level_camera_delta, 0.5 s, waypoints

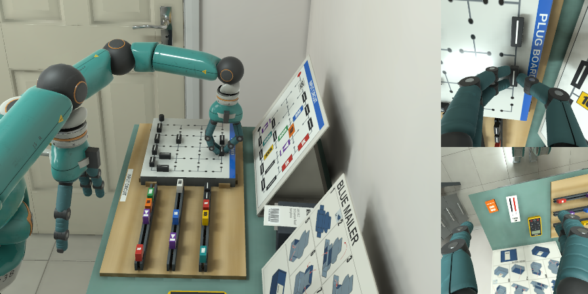R -229 627 809, 0 100 0, 16 0 99, 126, tips 0 -75 146, 12 74 147, -12 74 147. L 19 871 1430, -7 100 0, 100 7 0, 7, tips 0 11 144, 12 -13 146, -12 -14 146. Base. Camera 931, 1 52 85, 100 -2 0

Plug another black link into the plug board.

R500500500500500500500 L500492500500500500505t500504500i500497500m500497500 B500500500
